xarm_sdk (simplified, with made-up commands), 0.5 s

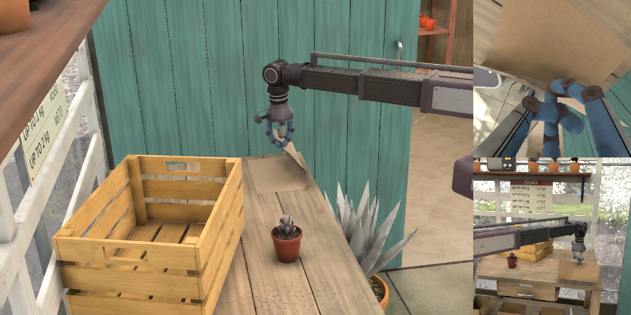R 750 295 107, -2 -3 -100, 89 -45 0, 13, tips 0 28 102, 9 2 145, -6 1 144. Camera -646 1299 844, 78 -46 -41, -53 -84 -6
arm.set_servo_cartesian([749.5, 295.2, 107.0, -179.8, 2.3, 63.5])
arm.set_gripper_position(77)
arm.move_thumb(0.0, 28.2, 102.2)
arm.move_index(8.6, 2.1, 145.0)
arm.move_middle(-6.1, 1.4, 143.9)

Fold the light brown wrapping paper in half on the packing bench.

arm.set_servo_cartesian([783.5, 363.7, 112.8, -180.1, 13.0, 63.4])
arm.set_gripper_position(0)
arm.move_thumb(0.0, 27.6, 100.4)
arm.move_index(1.6, 1.2, 141.7)
arm.move_middle(-0.9, 0.8, 141.7)
